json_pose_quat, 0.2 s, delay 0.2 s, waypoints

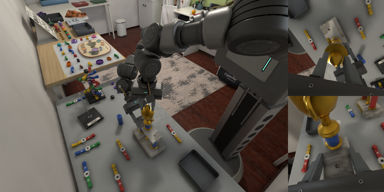R 576 -33 131, -23 79 -57, 96 28 0, 56. L 567 1 276, 0 0 -100, 91 -43 0, 34. Camera 687 383 727, -20 -69 -69, -95 30 -3
{"right": {"position": [0.576, -0.033, 0.131], "rotation": [0.369, -0.534, -0.709, -0.277], "gripper": 0.056}, "left": {"position": [0.567, 0.001, 0.276], "rotation": [0.001, 0.844, 0.536, 0.002], "gripper": 0.034}}

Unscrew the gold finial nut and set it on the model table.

{"right": {"rotation": [0.369, -0.530, -0.712, -0.275], "gripper": 0.040}, "left": {"rotation": [0.001, 0.863, 0.506, 0.002], "gripper": 0.010}}
